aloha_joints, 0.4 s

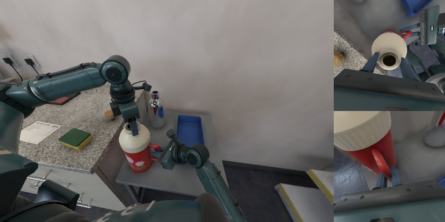R joints 15 -2 -43 107 36 -70 152, 365 160 100, 17 80 -58, 98 -22 -1, 13. L joints 89 63 -73 127 99 -103 -157, 350 240 254, 0 0 -100, -67 -75 0, 58. Torso joints 334. Base. Head 18 38. Camera 111 27 555, 75 24 -62, 31 -95 0
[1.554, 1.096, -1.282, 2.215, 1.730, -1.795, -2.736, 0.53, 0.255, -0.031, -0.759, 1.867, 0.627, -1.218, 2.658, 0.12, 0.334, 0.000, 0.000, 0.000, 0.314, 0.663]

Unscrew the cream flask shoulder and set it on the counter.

[1.591, 1.097, -1.317, 2.208, 1.740, -1.784, -2.102, 0.40, 0.253, -0.033, -0.758, 1.870, 0.621, -1.219, 2.667, 0.00, 0.334, 0.000, 0.000, 0.000, 0.313, 0.663]
